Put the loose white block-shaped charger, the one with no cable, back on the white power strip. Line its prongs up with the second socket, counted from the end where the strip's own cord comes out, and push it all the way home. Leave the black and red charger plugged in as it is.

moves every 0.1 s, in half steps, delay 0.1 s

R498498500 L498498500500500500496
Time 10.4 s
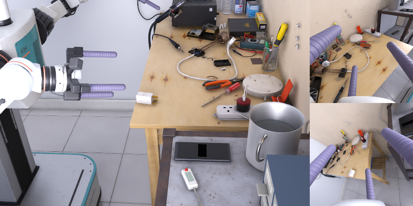C533 R470620470591523533537486408116e336661422 L495619638571523434433494426116e373648722

R500500506498500500500 L495506488504500502500
R503504518496498498495 L490520468508498504491
R510508530494498496500 L487536447514498505500
R514510537492498496492 L484550431518498507496
R514512543490498497500 L482556421520496509500
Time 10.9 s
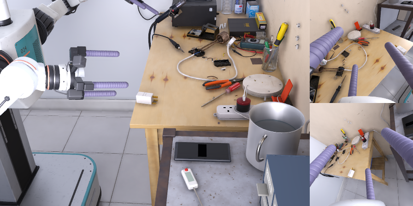C533 R472621474591523533538482409110e337659422 L494625630571531437434498425103e374645722

R514512545488498497500 L482558419522496509495
R514514545488496497500 L480558419522498509500
R514514545490496497495 L480558421522498509496
R514512543490498497500 L482556421522496509500
R514512543490498497500 L482556423520496509500
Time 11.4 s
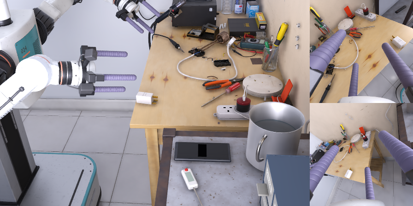C533 R477625487591524533539472412103e342652419 L490641608569549447436508424094e387630720

R514512543490496497500 L480554425520496509496e586428456
R514512545490496497500 L480554423520498509500e597442443
R514510545490496495495 L480556423520498509495e607458430
R514512545490498497500 L482554425520498507500e608474422
R512512543490498497497 L482552427520498507496e606488418
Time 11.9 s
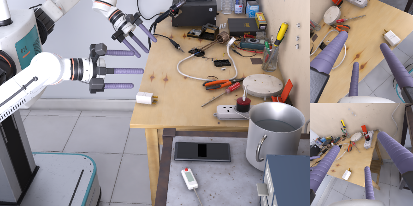C533 R481629499591524534541462417098e349641417 L485657586566564461437518424085e412613707

R512510539490496497500 L482548431518498507500e596486411
R512508537492496496500 L483546433518498507495e583478406
R512510539492498496500 L483544435518498507500e577488400
R512510539490498497495 L481548435518496507496e575504396
R510508536492498496500 L483542443516498507500e559504405
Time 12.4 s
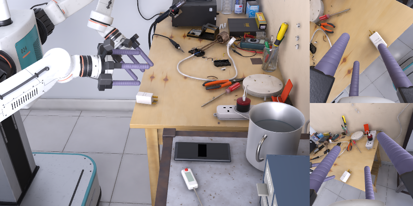C533 R485633510591524534541454422091e359629417 L481671567561575475437527427072e438608682

R507506528494498498500 L488532455512498505500e540498422
R503502520496498498500 L493516474508500502500
L496504492
L498498502500500500500
L498498502
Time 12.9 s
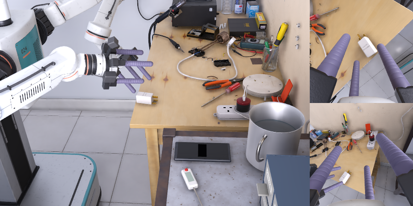C533 R487634514591524534541450424090e365623419 L479677558559579483437531429072e447607665

hold
hold
hold
R496496502 L498496504
hold
hold
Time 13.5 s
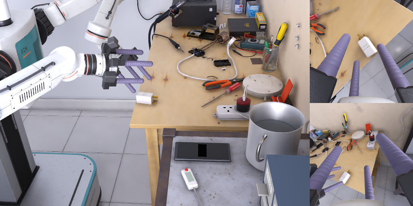C533 R487634514591524534542450424090e365623419 L479677558559579483437531429072e447607665

hold
L506508500500500500496
L514520497498500500492
L522530495
L528536493500500500497
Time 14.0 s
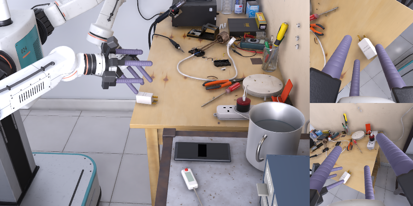C533 R487634514591524534541450424090e365623419 L481680558559579482437531428064e448609665

L530540492
L528538493500500500496
L522530495
L514522497
L508510500
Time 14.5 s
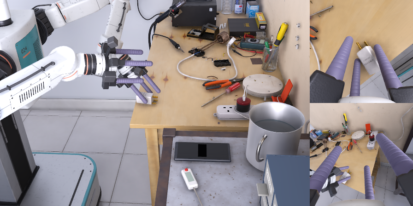C533 R487634514591524534542450424090e365623419 L489690555559579483437531429057e451615662

hold
hold
L498496502498500500473
hold
hold
hold
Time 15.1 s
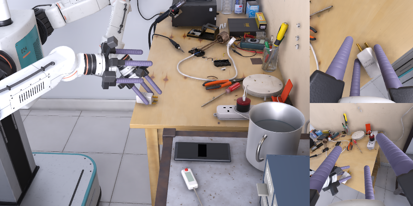C533 R487634514591524534542450424090e365623419 L490691555559579482437530428057e451616662

hold
hold
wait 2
R498498502500500500497 L498480502
R498498502500500500494 L502458502500502500500
L512438503500502502500
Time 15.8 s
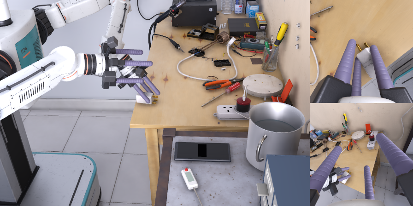C533 R487634514591524534542450424087e365623419 L490689555559579482437530428040e451615662

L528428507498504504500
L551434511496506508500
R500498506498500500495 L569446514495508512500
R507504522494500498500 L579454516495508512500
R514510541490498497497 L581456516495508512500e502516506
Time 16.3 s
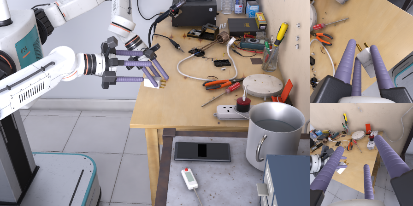C533 R487634515591524534542450424079e365623419 L500673557553582478432525431040e448611667

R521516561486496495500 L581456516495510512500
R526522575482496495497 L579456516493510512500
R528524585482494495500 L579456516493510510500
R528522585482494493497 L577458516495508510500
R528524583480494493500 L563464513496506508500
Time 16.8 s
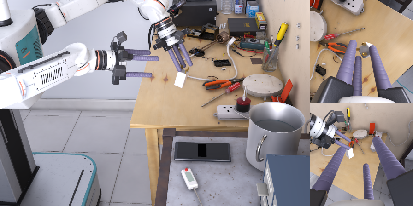C533 R493639531591525534542438434073e385608427 L523662561540586469424512436030e449613666

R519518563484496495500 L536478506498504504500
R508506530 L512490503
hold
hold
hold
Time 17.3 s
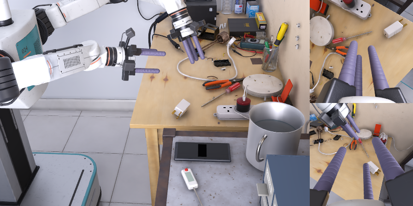C533 R498643544591525533541430442070e400600437 L532657563535587466421507439030e450613662

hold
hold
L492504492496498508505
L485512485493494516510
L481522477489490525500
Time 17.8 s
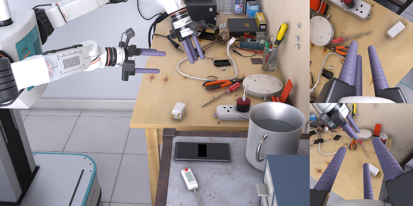C533 R498643544591525533541430442070e400600437 L532657562533588466422505438030e451613662

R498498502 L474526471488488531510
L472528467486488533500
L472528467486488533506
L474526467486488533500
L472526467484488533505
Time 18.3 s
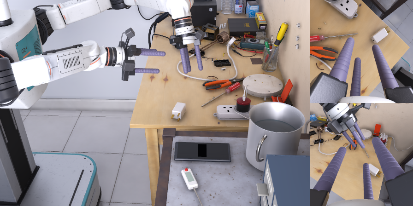C533 R498643544591525533541430442070e400600437 L526665554513590457431477431051e454619656

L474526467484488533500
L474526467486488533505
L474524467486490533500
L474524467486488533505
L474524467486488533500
